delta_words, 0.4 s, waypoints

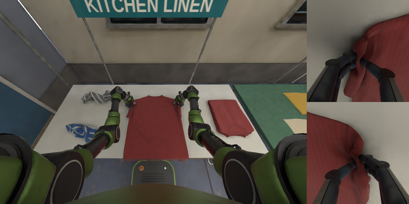R 235 835 542, 0 100 7, 100 0 1, 0, tips 0 -6 145, 12 8 148, -12 12 146. L -216 834 534, 0 100 7, 100 0 1, 1, tips 0 11 144, 12 -8 147, -12 -6 147. Base. Head 0 55. Camera 1632, 0 82 57, 100 0 0

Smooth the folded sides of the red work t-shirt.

R up 6 away 8 tipaway 2t500532478i500470483m500475488 L up 6 away 7 tipaway 2 close 1t500470481i500527485m500527484 B500500500 E500499
